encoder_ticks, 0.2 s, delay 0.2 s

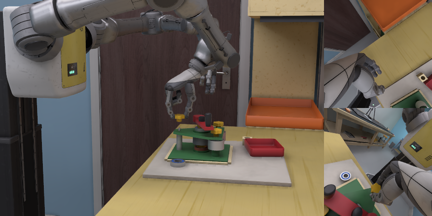R joints 108 26 -119 84 -37 84 29, 474 -21 140, -2 -1 -100, -92 -40 2, 16, tips 15 27 134, 17 69 135, 7 48 67, -11 46 61. L joints 64 83 -59 125 99 -80 146, 544 291 189, 0 -71 -70, 0 -70 71, 34, tips 15 -26 134, 26 -76 136, 7 -75 135, -11 -43 72. Torso joints 744. Base. Camera 675 -1395 411, -18 97 -18, 98 18 0
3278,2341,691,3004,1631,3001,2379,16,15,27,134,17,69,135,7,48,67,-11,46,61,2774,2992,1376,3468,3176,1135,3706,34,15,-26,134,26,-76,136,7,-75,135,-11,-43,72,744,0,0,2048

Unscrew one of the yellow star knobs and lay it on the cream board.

3288,2465,651,3132,1557,2975,2334,0,15,39,131,18,58,132,7,48,67,-11,46,61,2774,2992,1376,3468,3176,1135,3707,34,15,-26,134,26,-75,136,7,-76,135,-12,-43,71,744,0,0,2048
